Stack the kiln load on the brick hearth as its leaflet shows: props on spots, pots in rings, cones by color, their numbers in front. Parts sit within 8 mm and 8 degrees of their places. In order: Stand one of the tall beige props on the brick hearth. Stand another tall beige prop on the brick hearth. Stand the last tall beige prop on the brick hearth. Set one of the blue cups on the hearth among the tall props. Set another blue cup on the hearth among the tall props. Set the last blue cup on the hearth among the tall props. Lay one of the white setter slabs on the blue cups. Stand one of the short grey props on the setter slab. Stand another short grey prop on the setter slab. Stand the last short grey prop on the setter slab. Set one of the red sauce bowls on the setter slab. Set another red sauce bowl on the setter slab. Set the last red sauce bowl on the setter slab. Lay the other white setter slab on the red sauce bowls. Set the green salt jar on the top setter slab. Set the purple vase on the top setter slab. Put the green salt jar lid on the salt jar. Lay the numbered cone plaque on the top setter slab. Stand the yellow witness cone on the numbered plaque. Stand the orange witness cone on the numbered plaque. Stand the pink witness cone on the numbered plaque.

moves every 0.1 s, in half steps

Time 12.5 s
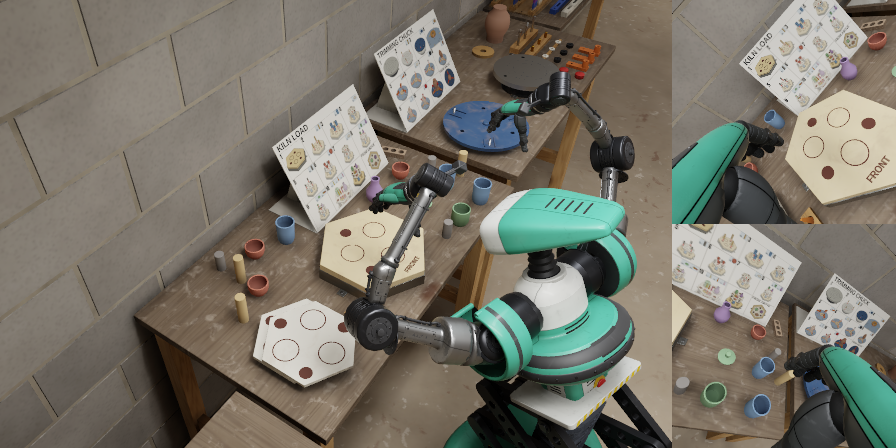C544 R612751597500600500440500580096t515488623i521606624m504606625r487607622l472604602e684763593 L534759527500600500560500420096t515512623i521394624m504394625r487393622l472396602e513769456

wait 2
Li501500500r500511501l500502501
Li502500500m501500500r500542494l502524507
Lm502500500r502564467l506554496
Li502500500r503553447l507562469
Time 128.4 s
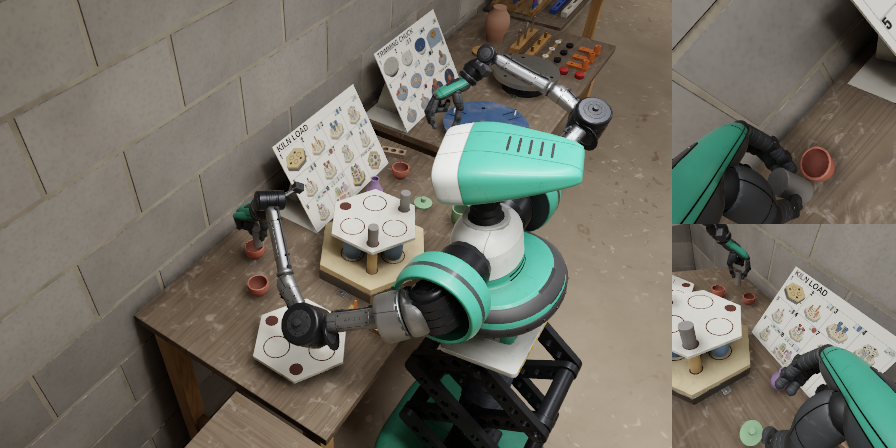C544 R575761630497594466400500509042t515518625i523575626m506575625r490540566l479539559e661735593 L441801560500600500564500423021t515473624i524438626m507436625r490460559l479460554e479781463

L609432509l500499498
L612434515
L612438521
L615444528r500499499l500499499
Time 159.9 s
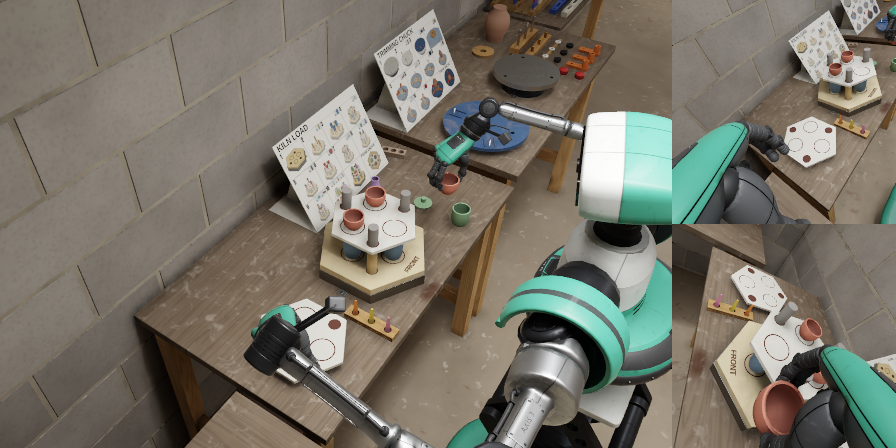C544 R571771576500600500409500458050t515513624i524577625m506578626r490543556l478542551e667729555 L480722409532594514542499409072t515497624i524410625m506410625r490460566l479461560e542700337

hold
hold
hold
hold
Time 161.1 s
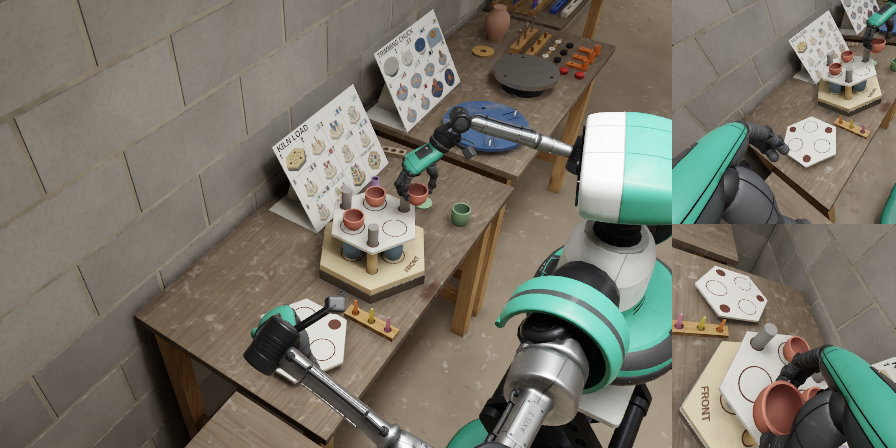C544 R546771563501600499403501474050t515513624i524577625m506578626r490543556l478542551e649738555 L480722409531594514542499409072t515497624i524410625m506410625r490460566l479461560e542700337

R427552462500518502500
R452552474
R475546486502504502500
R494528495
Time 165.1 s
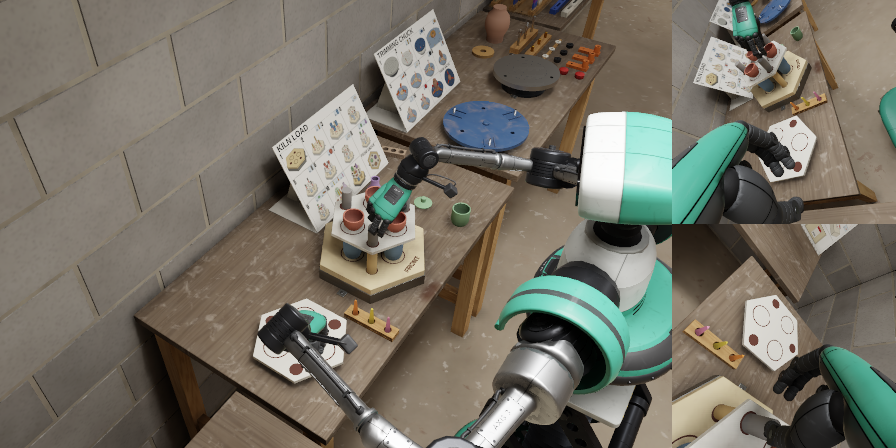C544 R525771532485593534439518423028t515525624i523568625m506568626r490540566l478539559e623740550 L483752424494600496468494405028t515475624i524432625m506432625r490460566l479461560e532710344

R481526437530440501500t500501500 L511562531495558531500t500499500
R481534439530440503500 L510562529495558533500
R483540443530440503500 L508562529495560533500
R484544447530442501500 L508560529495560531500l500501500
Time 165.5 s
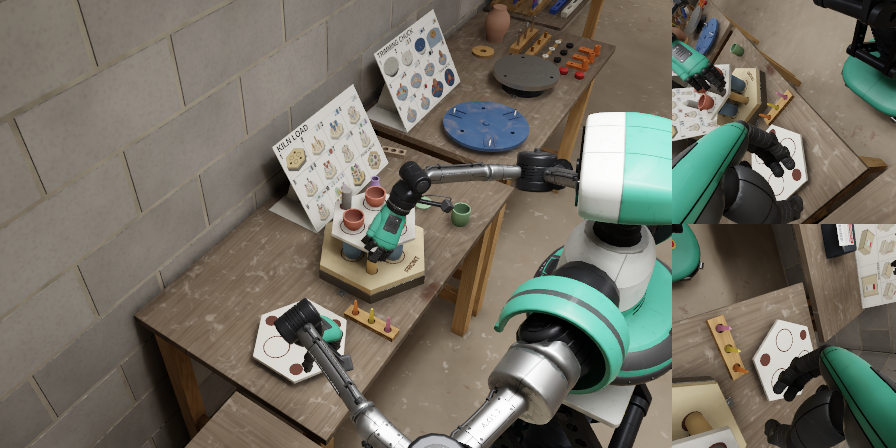C544 R520778519466583544476538411027t515526624i523568626m506568626r490540566l478539559e616741547 L484766431469595500435479427027t515474624i524432625m506432625r490460566l479460560e528715348

R486548451530442501500 L510562529494558529500
R486550455530440501500 L508562529495558531500
R486552457530440501500 L508562529495558531500
R489554459530440501500 L508562527495558531500r500500501
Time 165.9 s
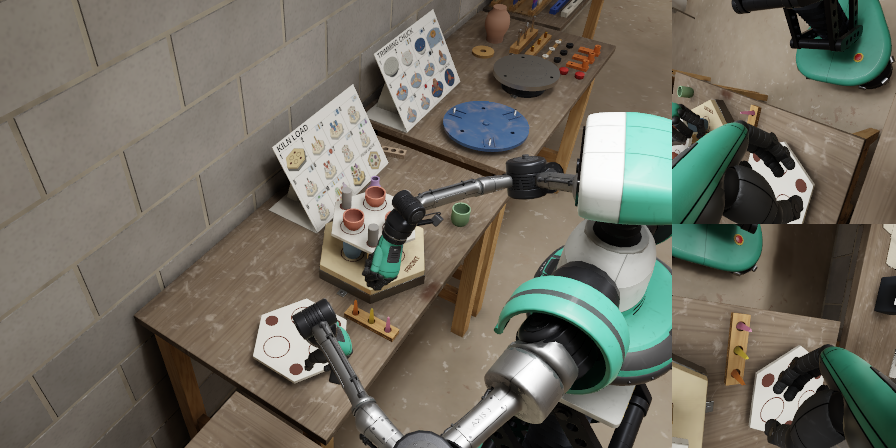C544 R516788510447573543514557419027t515526624i523568626m506568626r490540566l478539559e609742543 L485779438451586513417459461027t515474624i524432625m506432625r490460566l479461560e525721352

R489556459530440503500 L506562528495558531500
R489556461530440503500 L506562526495558531500
R489556463530442501500 L506562528495558531500e495520514
R487556463530442501500 L506562526495558531500e495518514
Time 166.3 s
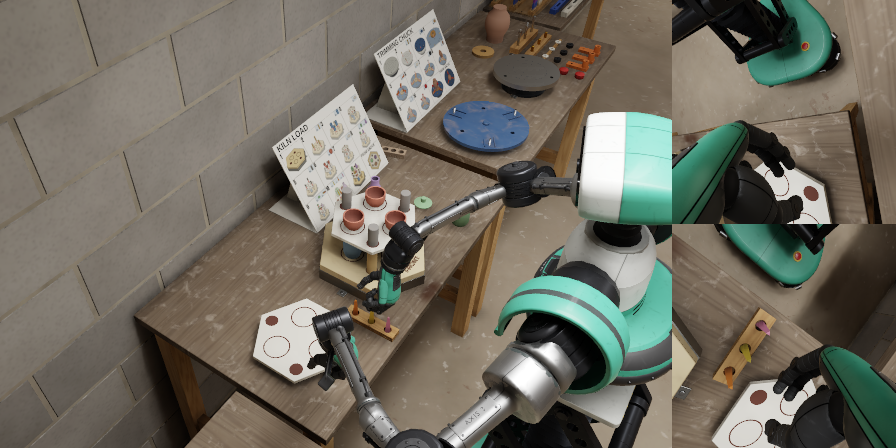C544 R512800501429563531543573447027t515526624i523568626m506568626r490540566l478539559e604743538 L486792444442575532420439499027t515474624i524432625m506432625r490460566l479461560e524727356

R487558463530440501500 L504562528495558531500
R489562465530442501500 L504562526495558531500
R490574471526450502500 L504564528495558531500
R490586477520460500500 L505568530495556531500
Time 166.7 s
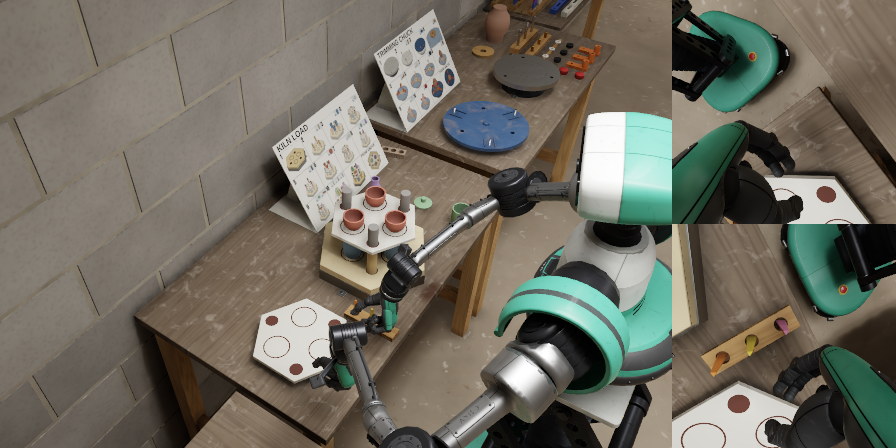C544 R509813493419558513556581485027t515526624i523568626m506568626r490540566l478539559e599745532 L486805451445564554443424532027t515474624i524432625m506432625r490460566l479461560e524732359

R495586484512476501500 L505580534496548526500
R499574492 L503588538496538520500
R502544498 L504584526497522512500
L503570512
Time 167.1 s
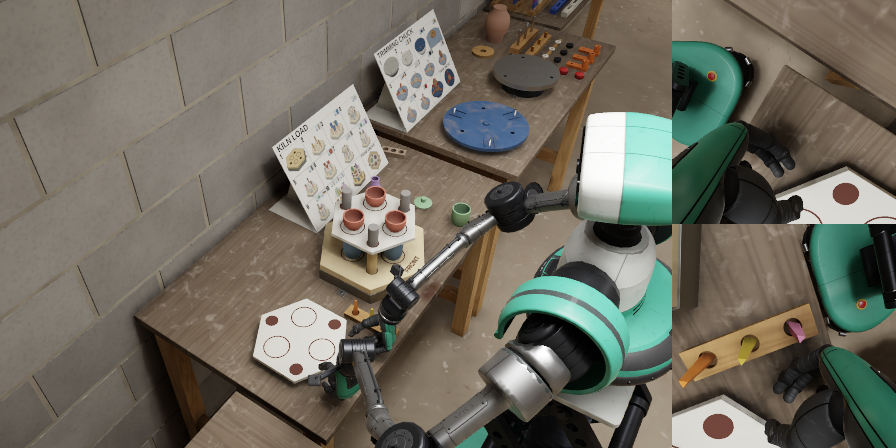C544 R508828491418557507557582495025t515526624i523568626m506565625r490540566l478539559e598750526 L488823459453558567467418547027t515474624i524432625m506432625r490460566l479461560e524741366

R502504502 L500542500
Rm500505501 L500516498
Rm500506501
Rm500507501
R498502502m500508502 L496502502m501496501
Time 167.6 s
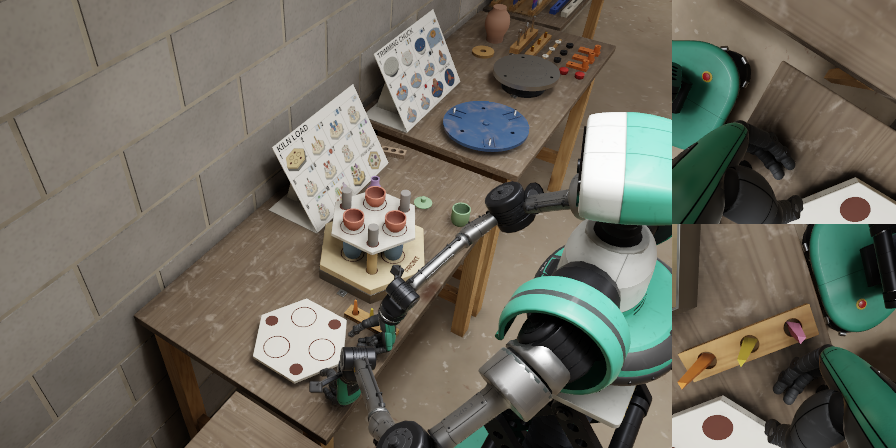C544 R508828491418557507557582495025t515526624i523568626m506564624r490540566l478539559e598750526 L488828459453557567467418547026t515474624i524432625m506435625r490460566l479461560e525744368

R484502501m501509502 L487500513m501495501
R468500503 L478498526
R456502506m501509502 L471500535m500495501
R454504506m500508502 L471502537m500496501
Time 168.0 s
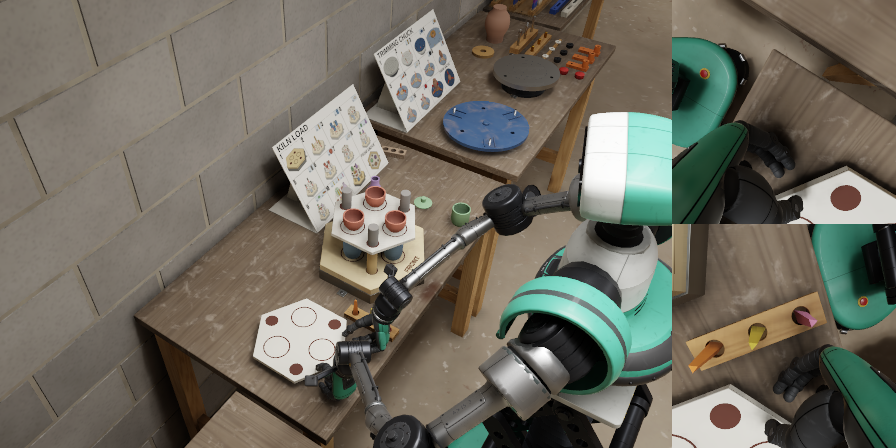C544 R503828491418557507557582495026t515526624i523568626m507566624r490540566l478539559e595749522 L485827463453557567467418547027t515474624i524432625m507433625r490460566l479461560e523745372

R454504506m500508502 L473502536
R458504506 L477502532
R474504504m500509502 L484502519m500495502
R488504503
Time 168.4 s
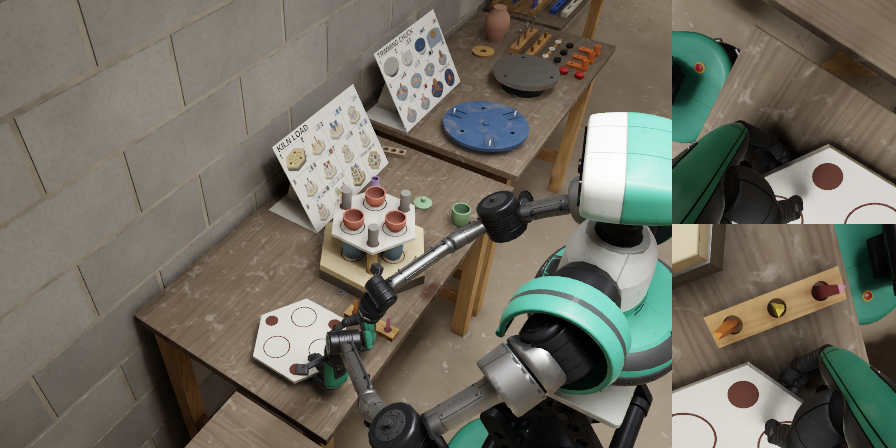C544 R496828492419558507558582495027t515526624i523568626m506567625r490540566l478539559e590748516 L480827469453558567467418547027t515474624i524432626m506432625r490460566l479461560e522747379

L496502502
Rm500508503
Rt500503500i500499500m500502502 Lt500497500m500502500
R496504502t500505500m500497501 Lt500495500m500505500
Rm500495500 Lt500495500m500506500
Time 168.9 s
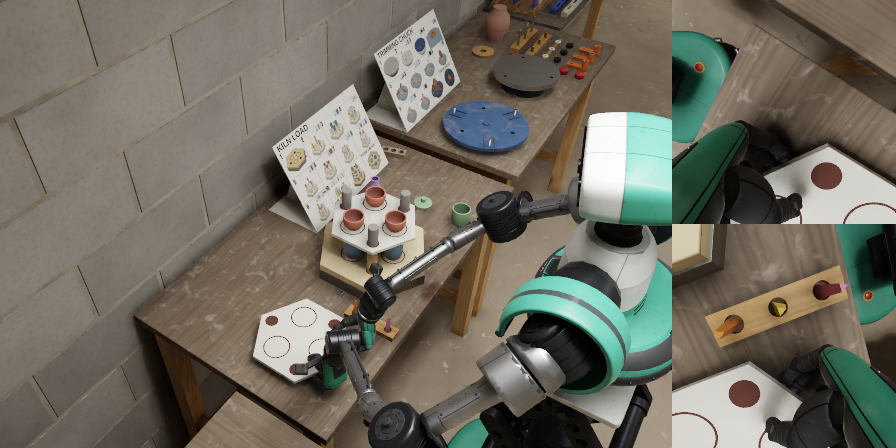C544 R496828492419558507558582495023t515529624i523567626m506566626r490540566l478539559e590748516 L480828470453558567467418547023t515471624i524432626m506434626r490460566l479461560e522747379

R496502502t500504500m500494500 Lt500495500m500501500
Rt500504500m500494500 L496498502t500496500
Rm500493499 Lt500496500
Rt499504500m500493499 Lt500496500m500500499
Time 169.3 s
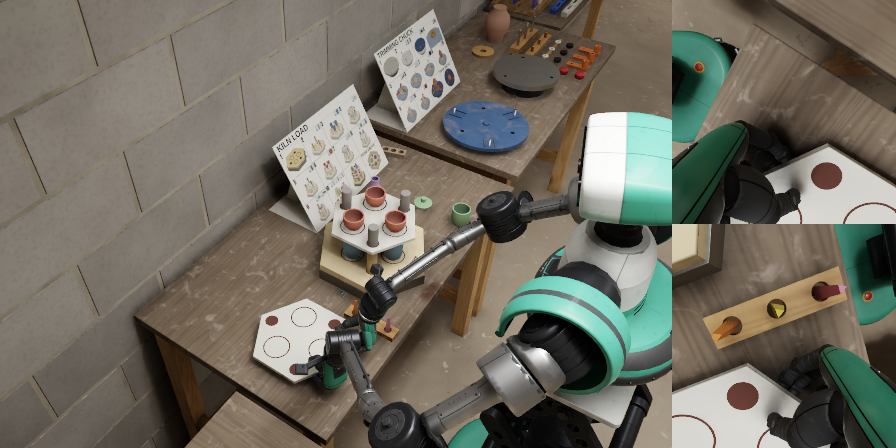C544 R496828492419558507558582495017t516533624i523567626m506564626r490540566l478539559e590749516 L480827470453558567467418547018t515466624i524432626m506433626r490460566l479461560e522747379

Rt499504500m500492499 Lt500496500
Lt500496500
Rt500504500m500497499 Lt500496500
Rt501506498i500496499m500493497 Lt500496500m500501500
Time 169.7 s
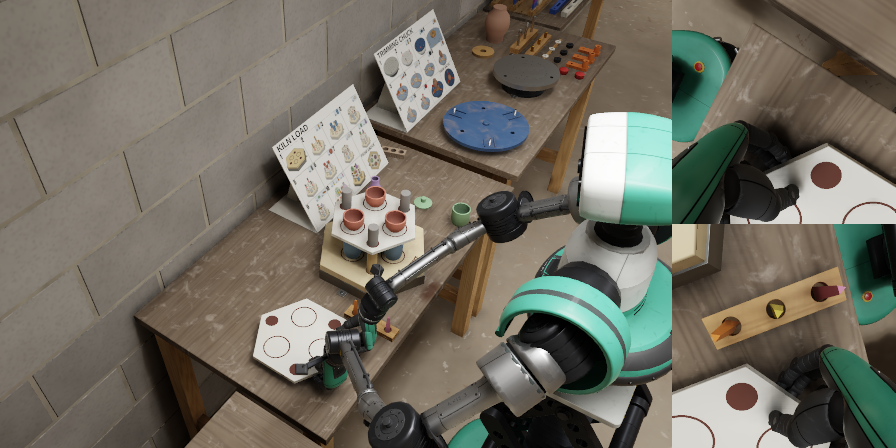C544 R496828491419558507558582495014t515536625i523567626m506563627r490540566l478539559e590749516 L480827470453557567467418547014t515462624i524432626m506433625r490460566l479461560e522747379

Rt501507498i500495499r500500499l501500499 Lt500496500
Rt501508497i500494499m500491497r500501498l501500498 Lt500496500
R492496505 L498500500t501489495i499507498m500507497r500500498l500499499
R492488505501502510500t501508497m499490496r500501498l500500498 L498490500506500505500t503476488i498514496m499513494r500500497l501500497
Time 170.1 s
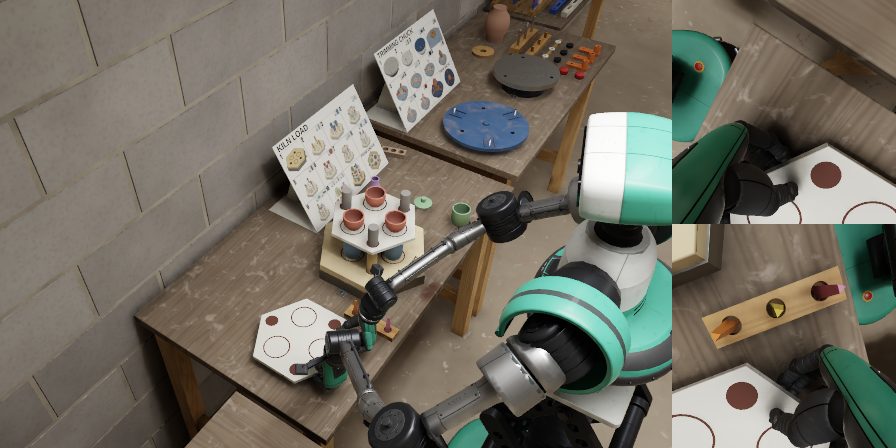C544 R496828491418557507557582495010t515538624i524564625m507564627r490541564l479539558e590749516 L480827470453557567467418547010t516458624i524432625m506433625r490460566l479461559e522747379

R493480507502502520500t501509497i499496499m499489496r500500498l500500498 L500482500515500511500t504467481i497519494m499519492
R493480507502502528500i499495498m499487495 L498480500523500516500t504472485i497519494m499519492r500500497l501500497
R495482506503502536500t500507498i499493498m500486495r499500498 L498484500528500520500t503476486i498520493m499520491r500500497l501500497
R493484507503502540500t500507497m500485494 L498488500530500522500t503478488i498520493
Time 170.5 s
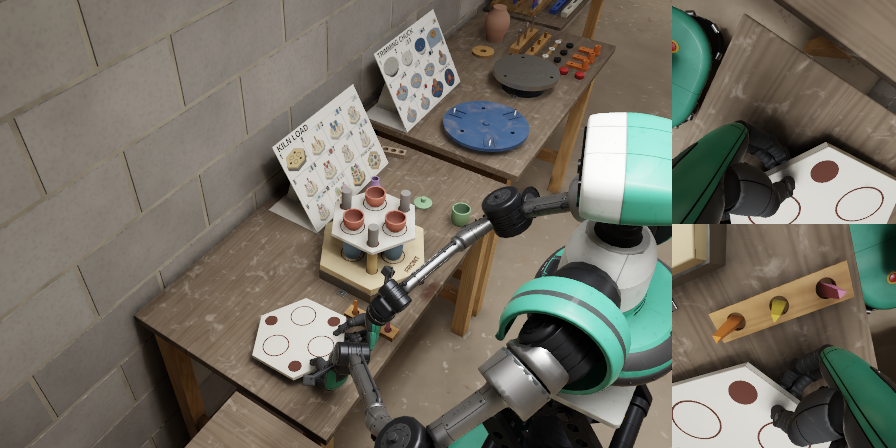C544 R495824492408539508539592497006t516541623i524563625m506561626r490541562l479540556e595750522 L480823470446538575478408531004t516454622i524435625m505435625r491460562l480461555e524747372

R494490504501502540500t500508497i499492498m500489496l500501499 L502494500532500521500t503477487r500500497l500500498
R500492498501500540500t501512495i499494498r500501499 L504494500532502521500t503474485i498516494m501515493r499500497l500500498
R502486496504500542500t501514495r500501498l500501498 L506490499532502523500
R502484496504500542500t500515494m499491496r500501498 L506486501534500523500t503472484i498514495m500513494r500499498l500499498
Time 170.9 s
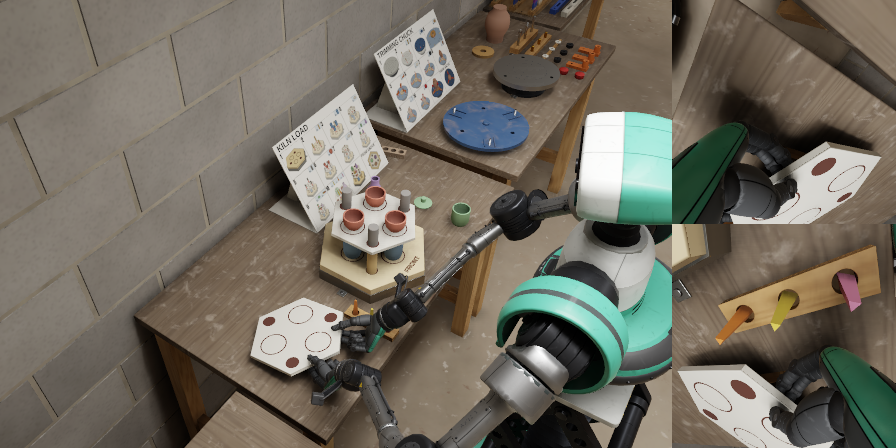C544 R495822492401512509512599499005t517539623i523561624m506559625r490542560l478541554e602756524 L479821470443512581494401510004t517457623i524437624m507438623r490460559l479461553e530750366

R502484498501500540500t500517493i499495498m499491496 L506486501534500523500
R502482498501500540500t500518493i499494498m499490496 L504482504534502523500i498513496m499511496r500499498
R502480496504500542500t500519492i499493498 L504478506534502523500
R500476496503500540500t499521491 L504476506532500523500t502469482r499499499l500499499
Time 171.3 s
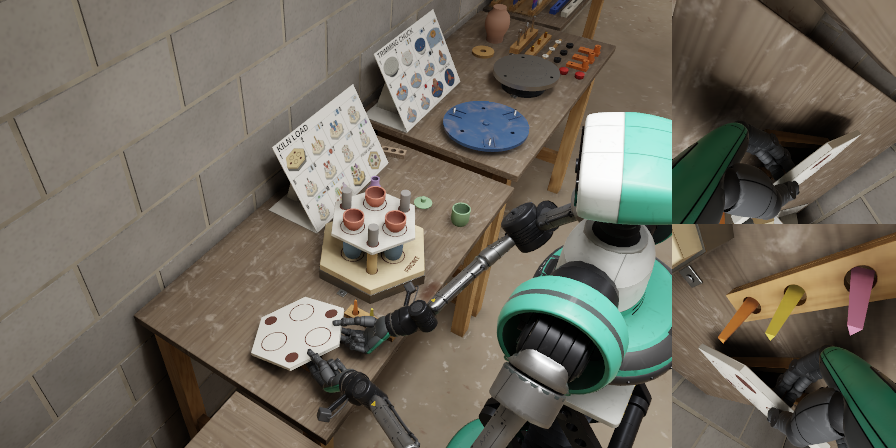C544 R495818493402484509484599502006t517538624i523560624m506559625r490542559l478541554e610763522 L479816470444484581509401487006t517459624i523438624m506437623r490459557l479460552e543760362

R500472496503500536500t499523489m500489495r500500499 L502474502530500522500
R499466494501500532500t499524489m500488495l500500499 L502470502528500520500
R500458496500500528500t499525488i499493498 L502462502523500516500t501468482i498511497r500498499l500499499
R498440498502500520500t499526488m499486494 L502446502515498511500
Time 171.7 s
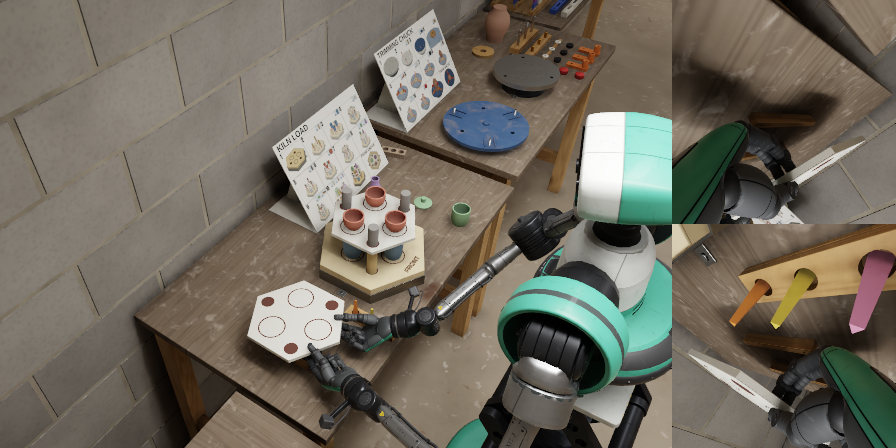C544 R495811492407465508465594503006t517538624i523560624m507560625r490542558l478541553e614767519 L480809469447466577520406472006t517459624i523438624m506437623r490458556l478458551e560771365

R498426500 L502430502
R496416500t500528486i498492497m498484493r500501499e501478536 L502418504
R498412500e497474536 L502414504
R498410500t500530485i498491497l501501499 L502414504
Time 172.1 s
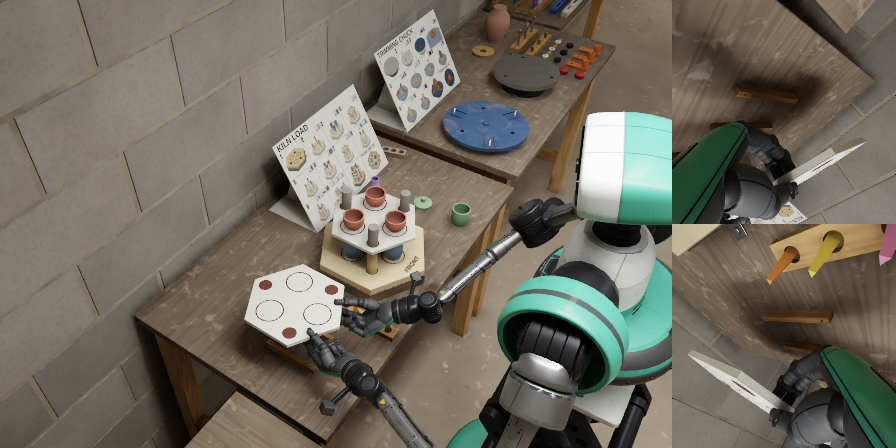C544 R495797492407464508464593504006t516539624i523559624m506560625r490542558l478541553e615764526 L479796469446465577521406472006t516458624i523438624m506437623r490457556l478458551e554764358

R498410500 L504414506e474466476
R498408500t502531483i499490496m499483492r500500499 L504414506e474466478
R498408498t502532483i499489496m499482492l500500499 L504414504e470460478
R498410496 L502416504e468456481
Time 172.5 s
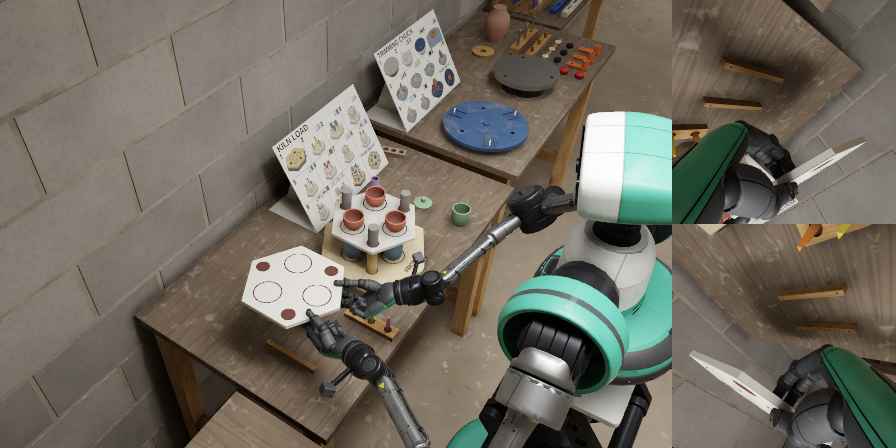C544 R495778493407464508464593504006t515539624i522560624m503560625r490542557l478542552e614758532 L480777469446465576521406472006t516459624i523438624m506437623r490457556l478458551e546754352

R498412496 L502418504e471458484
R498422496 L502428506e475464490
R498438496t502533482m502481491r500501499 L504446504t501467482m499512497
R498460496 L502466504
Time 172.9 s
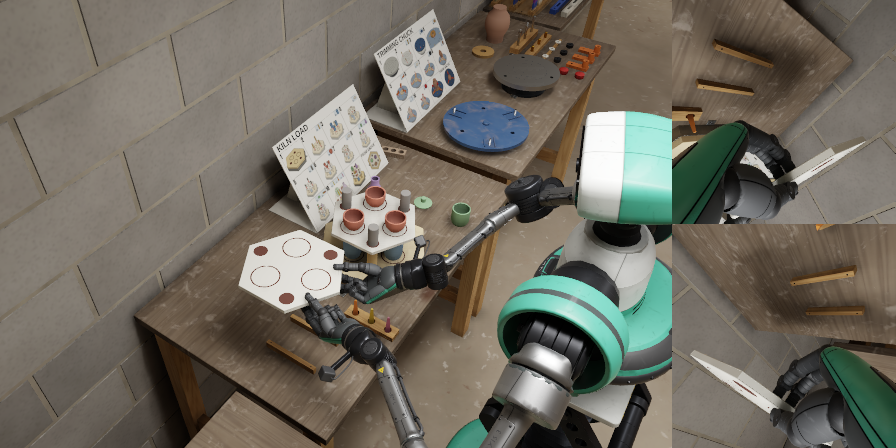C544 R495765493407464508464593504006t515539624i523560624m501560625r490543556l478542551e612753536 L480764469446465576521406471006t516459624i523438624m506437623r490457556l478458551e540744349

hold
Rm505480490
hold
R502490498t501533482m505479489 L506496505
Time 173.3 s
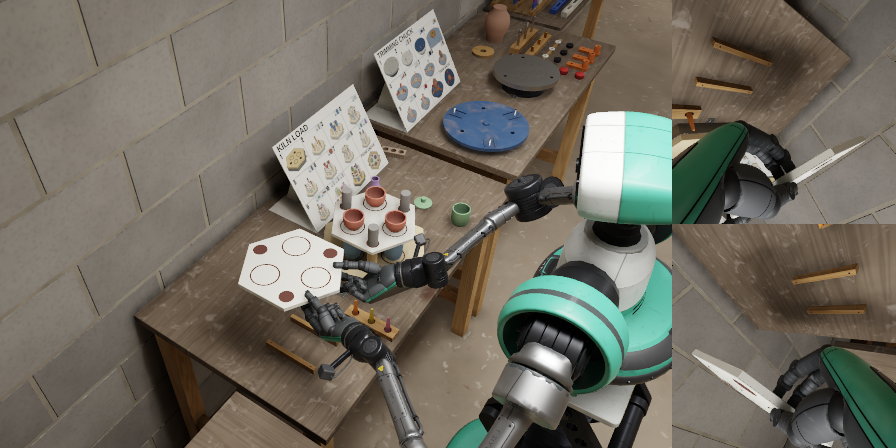C544 R495765493407464508464593504006t515539624i523560624m500560626r490543556l478542551e612753536 L479763469446465576521407471006t515459624i523438624m506437624r490457556l478458551e539743349

R511488509 L514496519
R520488528 L525494536
R534490551t499532483m499481491 L539494555504500502500
R548492568 L552496572504500502500
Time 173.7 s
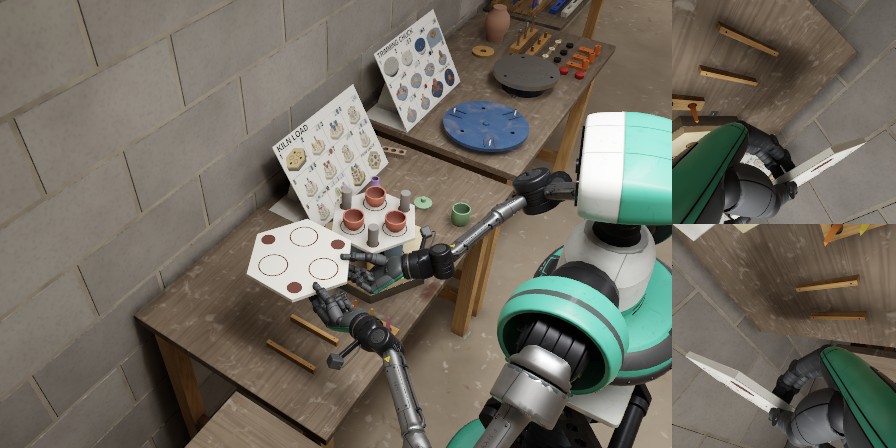C544 R501764500407464508464593503006t516539624i523559624m511561626r490543556l478542551e618751541 L485763477446464576521407471006t516458624i523438624m506436624r490457556l478458551e539748353

R557492584 L563498585504500502500
R564492591502500504500m494482492 L568496591506500501500
R564492593504500504500 L568498593
R564492593 L568498595e528570596
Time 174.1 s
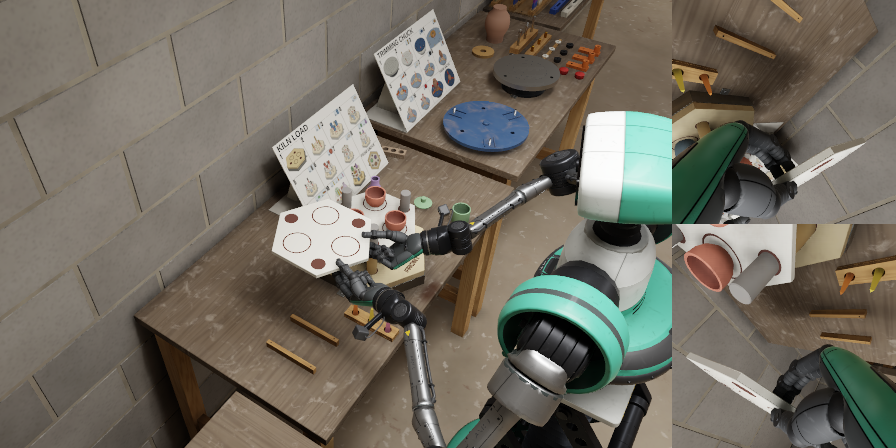C544 R514764519407464507464593504006t514540623i523560624m507561626r490543556l478542551e636745551 L498763496446463575521407469006t516458624i523438624m506436624r490457556l478458551e541762369

R564494591502498502500m497480491 L570496594504500502500
R566494591502498502500 L570496594
R566492591 L570496596504498500500t501468481m500513495
R564492591502500504500t502532483m501479489 L568496597506498499500
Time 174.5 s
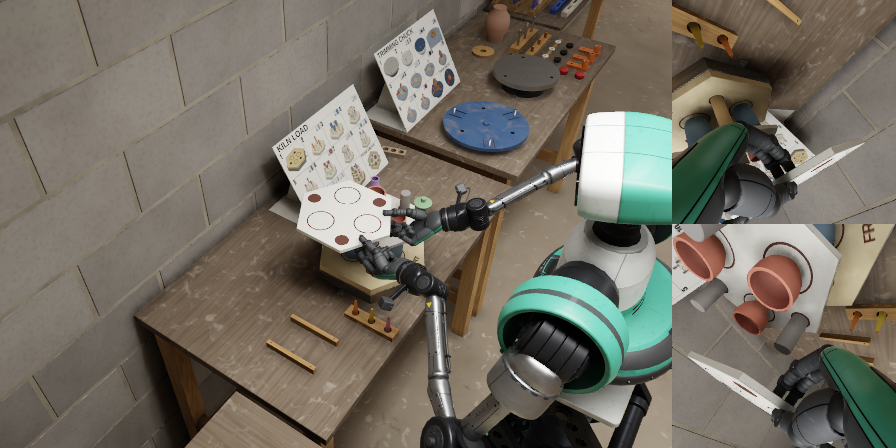C544 R528764539407465506465593505006t513540623i522560624m503561626r490543556l478542551e655736556 L512764516445462574521407468006t516458624i523438624m506436624r490457556l478458551e548773389

R564492591 L568498595
R564494591502500504500 L568498593504500502500
R562496587m496481490 L566500589504500502500e548510588
R555502582502500504500 L561508579e549504578
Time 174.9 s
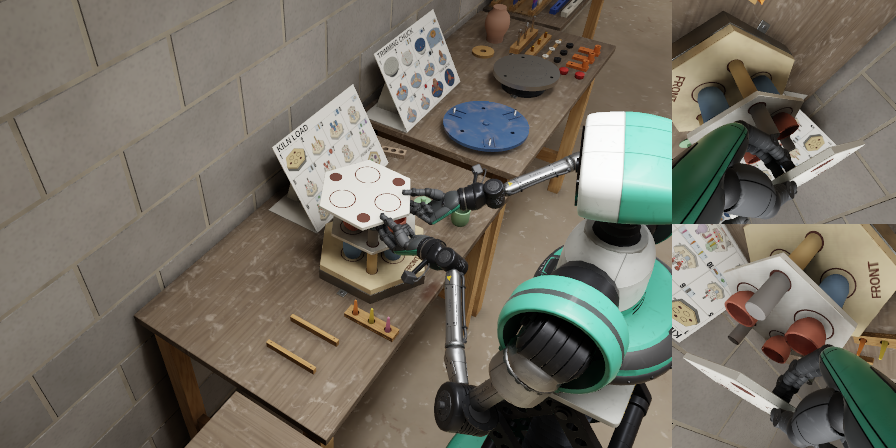C544 R541764557407464505464593506006t515539623i523559624m511561626r490543556l478542551e670728554 L526764535445460574521408466006t516457623i523437624m506436624r490457556l478458551e556776409

R543516563 L547522562
R530532542e521522484 L534534543t500469482i499512496
R514538521502502502500 L518540521
R505532508 L509534507
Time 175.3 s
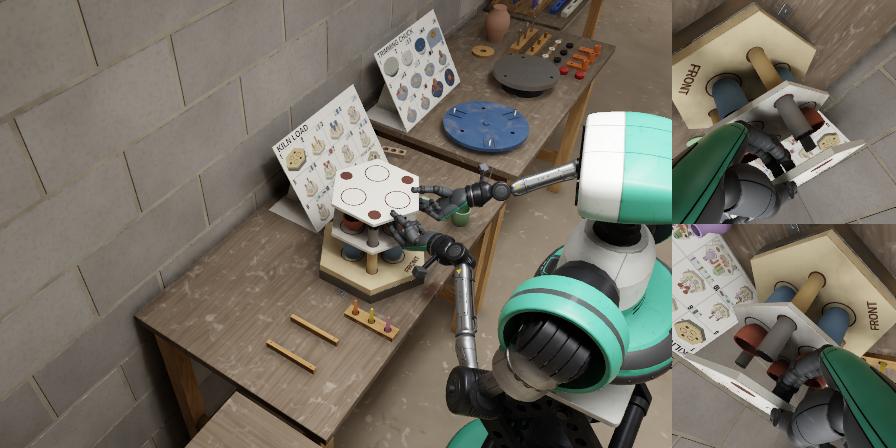C544 R547772565407464505465593506006t515539623i523559624m511561626r490543556l478542551e676730551 L532772543445461574521408466006t515457623i524437624m507436624r490457556l478458551e563777418

R500516500 L502520500
hold
Rt502532483i499490497m494480490
hold
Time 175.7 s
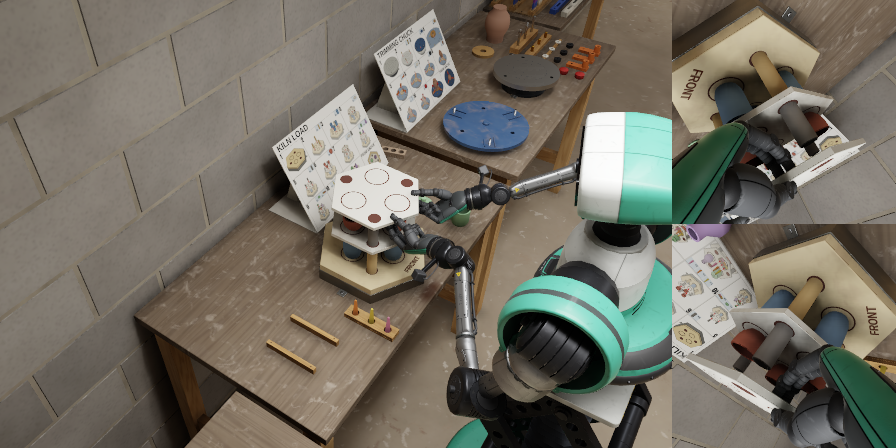C544 R547774566407464505464593506006t514540623i523560624m506561626r490543556l478542551e676732551 L532774543445461574521408466006t515457623i524437624m507436624r490457556l478458551e563777418

R500498496
R498502496498500502500 L500502500498500500500
R498508496494500501500i498489496m504479490 L500508500496500498500
R498512494492500501500 L500510500494500499500
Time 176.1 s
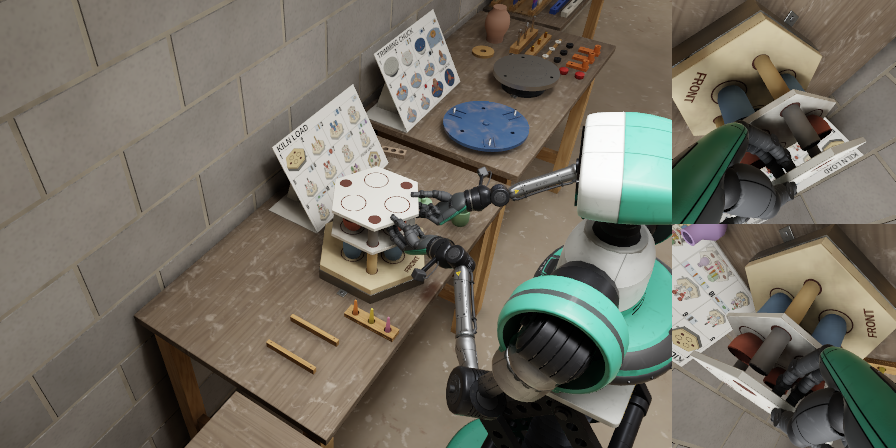C544 R547776566406465506466594504006t515540623i524561624m505561626r490543556l478542551e675733551 L532775543445464575519407469006t515458623i524438624m507436624r490457556l478458551e563777418

R498512494492500501500 L498512500496498500500
R498512496 L500514500
R500512498 L502514498
R500508496500500504500 L502508498
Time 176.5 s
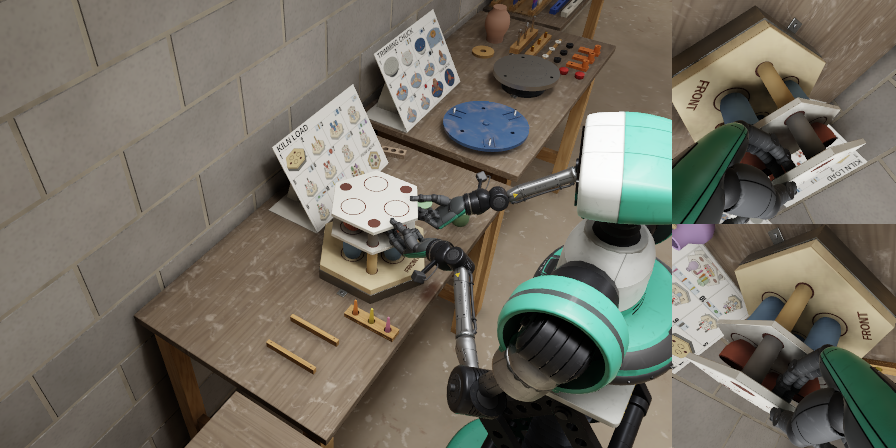C544 R547779566406466507466594501006t515540623i524560624m509561626r490543556l478542551e674734550 L532779543444465575519406471006t515458623i524438624m507436624r490457556l478458551e563777418

hold
R500498498
hold
hold
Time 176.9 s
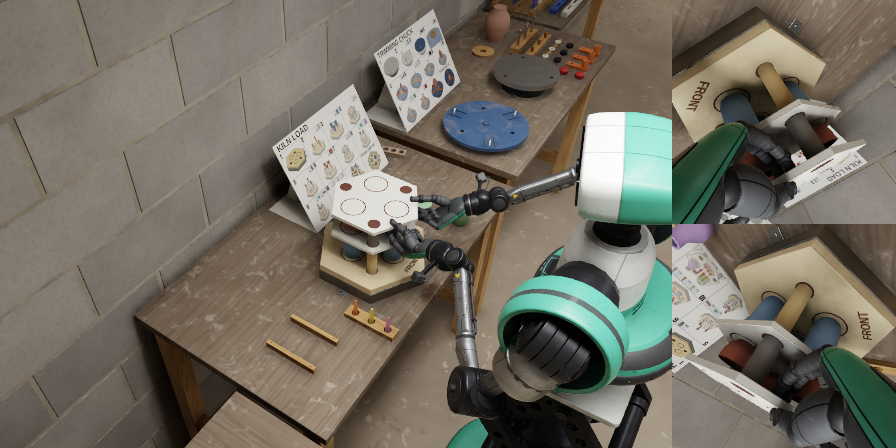C544 R547779566406465507465594501006t516539624i524560624m509561626r490543556l478542551e674734551 L532779543444465575519406471006t515458623i524438624m507436624r490457556l478458551e563777418

R500500498500500500500t501525488i499492497m496484492 L502500498t500475488i499508498m499510497
R500502498t500509497i500497499m498494498 L502502498t500491497i500503499m500503499
Rt500499500i500501500m500501500 Lt500501500i500499500m500499500
Rt500499500i500502500m501502500 L500500500500500500500t500501500m500498500
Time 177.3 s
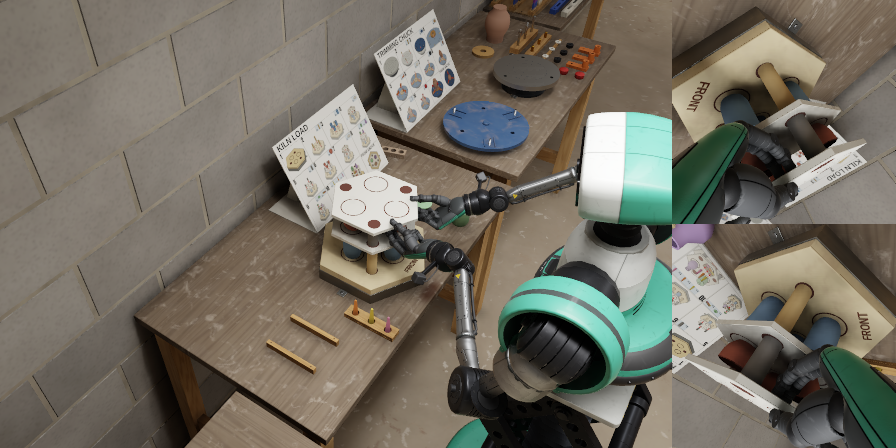C544 R547779566406466507466594501009t516537624i524561624m509562626r490543556l478542551e674734551 L532779543444465575519406471009t515460624i524437624m507436624r490457556l478458551e563777418

Rt500499499i500502500m501503500 L500500500t500501499i500498500m500497500
R504502500t500499499i500503500m501503500 L502500498t500501499i500497500m500497500
R518500498t500493500i500506501m501505500r500499501l500499501 L509500485t500507499i500493500m500494500r500501501l500501501
R532498497t500490501i500507501m499505500r500500503l500499504 L518500472t500513500i500493501m500496501r500501502
